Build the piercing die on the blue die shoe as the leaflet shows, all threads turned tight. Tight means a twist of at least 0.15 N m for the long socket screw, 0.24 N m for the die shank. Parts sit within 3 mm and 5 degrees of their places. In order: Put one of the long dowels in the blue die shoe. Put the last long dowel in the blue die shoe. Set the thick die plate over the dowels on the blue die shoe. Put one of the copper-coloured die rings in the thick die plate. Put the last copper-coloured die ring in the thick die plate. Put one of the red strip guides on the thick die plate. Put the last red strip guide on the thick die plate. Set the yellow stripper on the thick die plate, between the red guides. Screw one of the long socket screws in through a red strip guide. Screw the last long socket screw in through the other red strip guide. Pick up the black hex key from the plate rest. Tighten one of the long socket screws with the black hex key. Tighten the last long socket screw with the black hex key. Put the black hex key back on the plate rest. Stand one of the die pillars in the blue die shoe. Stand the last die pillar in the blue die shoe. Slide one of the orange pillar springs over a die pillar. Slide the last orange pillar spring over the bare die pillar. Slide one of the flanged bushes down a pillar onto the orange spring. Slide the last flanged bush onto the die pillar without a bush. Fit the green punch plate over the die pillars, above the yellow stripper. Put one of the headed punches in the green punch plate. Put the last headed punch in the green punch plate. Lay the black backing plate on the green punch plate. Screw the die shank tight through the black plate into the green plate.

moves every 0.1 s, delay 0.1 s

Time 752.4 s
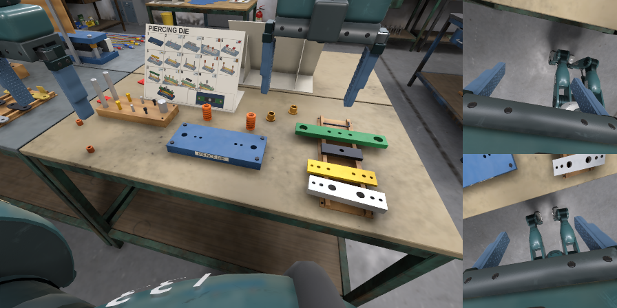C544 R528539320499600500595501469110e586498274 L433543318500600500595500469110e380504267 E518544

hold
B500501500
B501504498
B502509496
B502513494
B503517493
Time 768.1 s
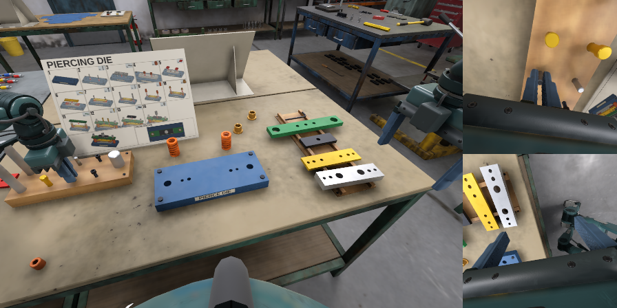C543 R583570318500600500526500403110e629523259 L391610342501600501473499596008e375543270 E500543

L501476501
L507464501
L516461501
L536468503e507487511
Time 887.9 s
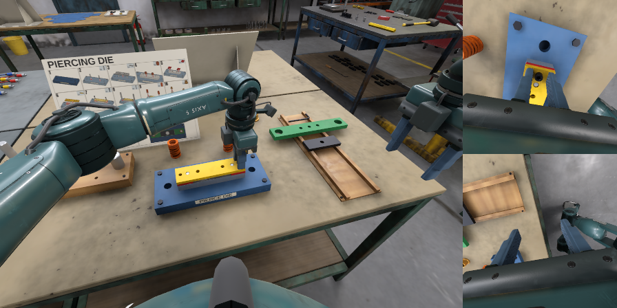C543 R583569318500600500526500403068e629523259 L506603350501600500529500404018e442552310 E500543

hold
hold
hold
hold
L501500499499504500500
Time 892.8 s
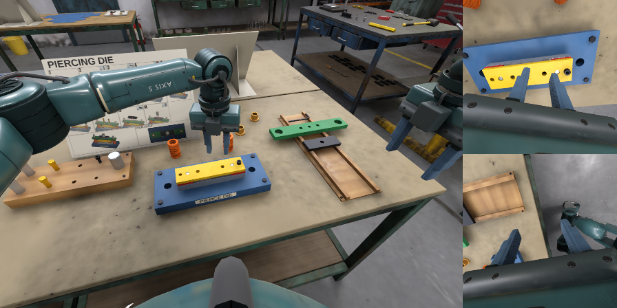C543 R583569318500600500526500403068e629523259 L486593352501600501600499503033e424540308 E500543

L449501505499468500500
L448502505499468500500
L448501505500469500500
L448501504500469501500
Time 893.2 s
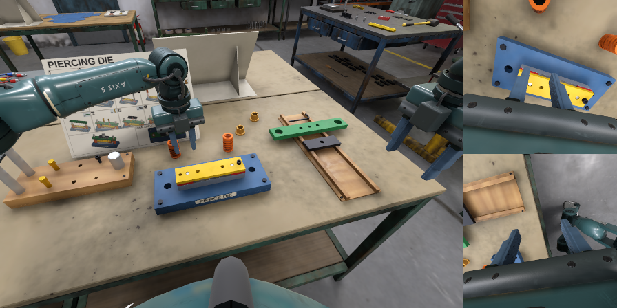C543 R583569318500600500526500403068e629523259 L461593354502600501585498553033e409541302 E500543

L448501504500468501500
L449502504500468500500
L449502505500468500500
L448501505500468500500
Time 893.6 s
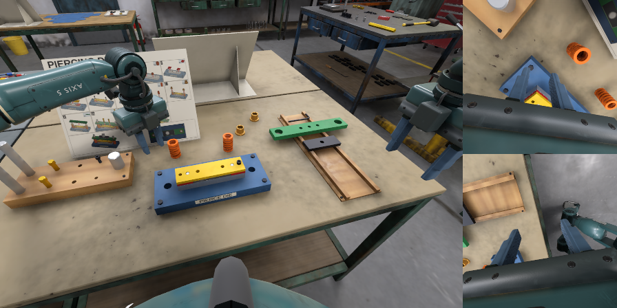C543 R583569318500600500526500403068e629523259 L440594356501600501552498585033e397541295 E500543

L448501505500468500500
L448502505500469500500
L449503505500469500500
L450505504500469500500
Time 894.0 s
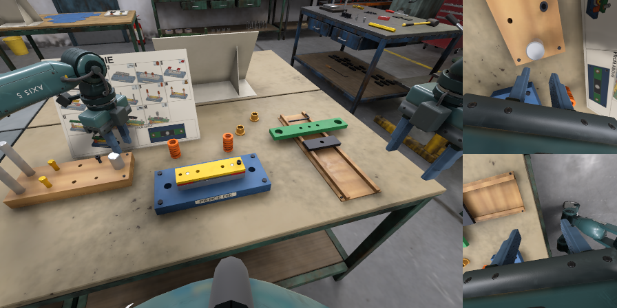C543 R583569318500600500526500403068e629523259 L421595358501600501514499599033e390542289 E500543

L453509504500471501500
L459513503500476501500
L471514502500482500500
L482512502500489500500
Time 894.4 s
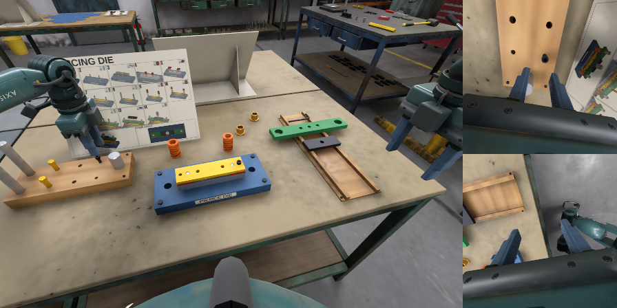C543 R583569318500600500526500403068e629523259 L404600359501600501478499598033e386543286 E500543

L492507501
hold
L500500500500500500500
hold
hold
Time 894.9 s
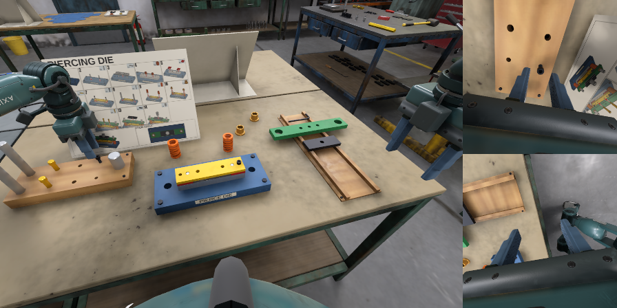C543 R583569318500600500526500403068e629523259 L401601359501600501474499597033e386544286 E500543

L501507501
L501513501
L501516501
L500513501
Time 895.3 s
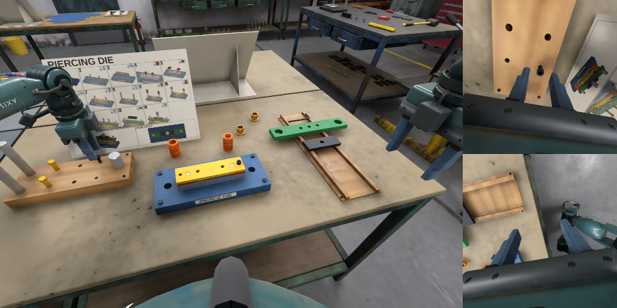C543 R583569318500600500526500403068e629523259 L402605360501600501474499597033e387546286 E500543

L500508500
L500503500
hold
hold
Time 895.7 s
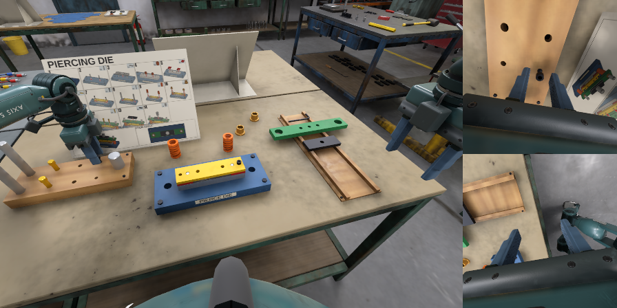C543 R583569318500600500526500403068e629523259 L402608360501600501474499597033e387547286 E500543

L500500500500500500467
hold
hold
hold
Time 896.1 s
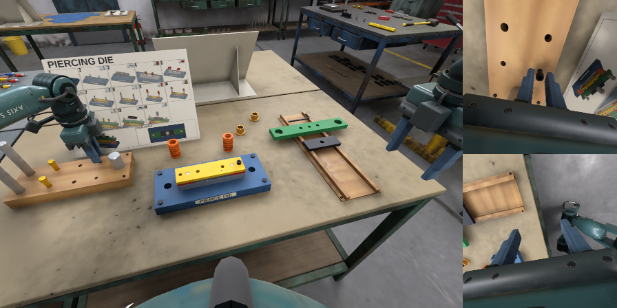C543 R583569318500600500526500403068e629523259 L402608360501600501474499597013e387547286 E500543

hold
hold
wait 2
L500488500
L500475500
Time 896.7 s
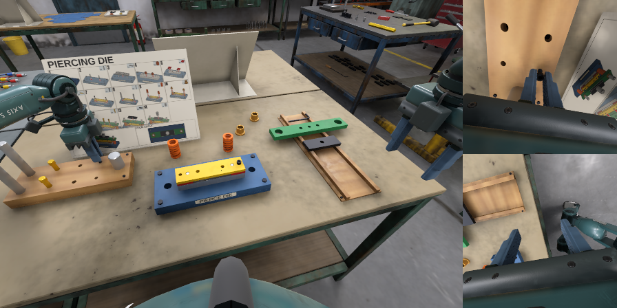C543 R583569318500600500526500403068e629523259 L402606360501600501474499597012e387546286 E500543

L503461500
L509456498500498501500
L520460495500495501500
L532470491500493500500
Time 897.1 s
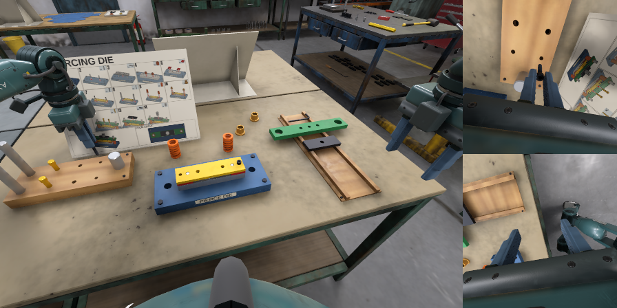C543 R583569318500600500526500403068e629523259 L406589359500600502471499596012e387540286 E500543

L547484486499489499500
Re500501500 L558493483499486500500e506495506
L564499480499485500500e510497510
L564501480500485500500e513498512
